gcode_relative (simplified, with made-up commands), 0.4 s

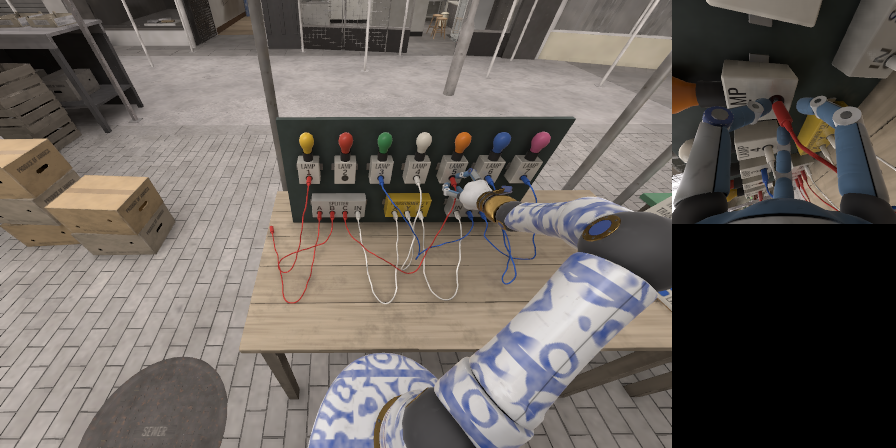R 703 -242 258, 94 16 -32, -35 32 -88, 34, tips 0 -25 147, 22 13 147, -21 12 146. Base. Head 0 46. Camera 21 151 773, 70 0 -72, 0 -100 0

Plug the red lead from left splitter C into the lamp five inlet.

G91 G1 X0.0 Y0.3 Z-1.2 A0.0 B0.0 C-0.8 S23.2
M100 (thumb) 0.0 6.0 0.6
M100 (index) -4.0 -1.9 0.0
M100 (middle) 3.6 -1.6 0.1
